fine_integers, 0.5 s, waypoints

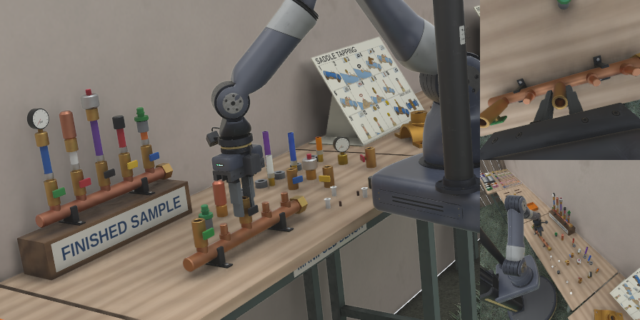R 283 404 82, 0 0 -100, 25 -97 0, 26. Base. Camera -971 1297 562, 79 -57 -24, -60 -79 -13
28311,40445,8213,-31140,-4007,-44,2560,0,0,0

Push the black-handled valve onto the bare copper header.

28252,40414,8352,-31239,-4020,-46,4758,-12,-6,1
